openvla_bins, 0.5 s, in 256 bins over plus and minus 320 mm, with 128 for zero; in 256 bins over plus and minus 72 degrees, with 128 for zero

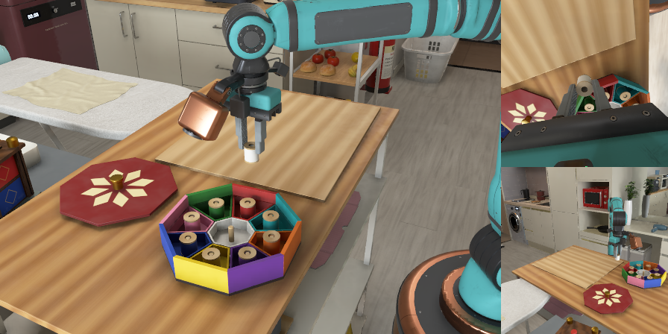R 2 -45 962, 3 85 52, 84 26 -47, 29. Base. Camera 579, -2 -86 -52

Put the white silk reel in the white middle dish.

117 154 91 128 128 128 0 128 128 128
